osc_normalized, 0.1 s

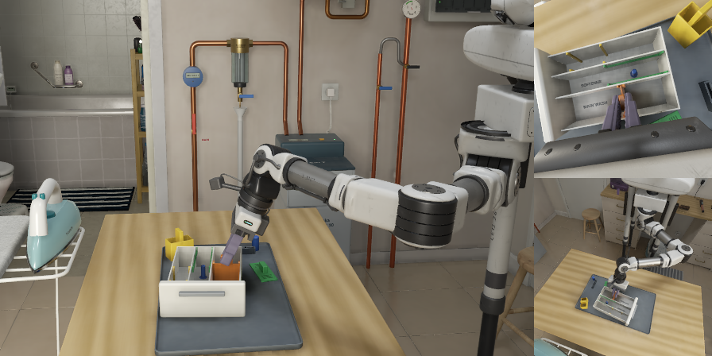R 772 -41 68, 41 -5 -91, -10 -99 1, 8. Camera 850 1208 604, -12 -95 -28, -99 12 1

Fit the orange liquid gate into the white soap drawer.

[0.003, -0.001, -0.002, 0.001, 0.005, 0.000, 0.62]
